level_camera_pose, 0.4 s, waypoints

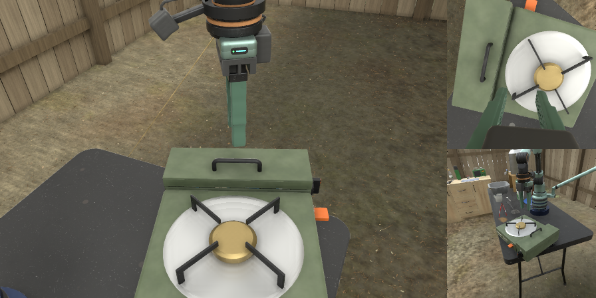R 7 290 425, 0 100 0, 11 0 -99, 36. Camera 527, -2 61 79, 100 4 0
R502573356500600500511500401036

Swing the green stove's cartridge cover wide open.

R502594376500600500493500400036
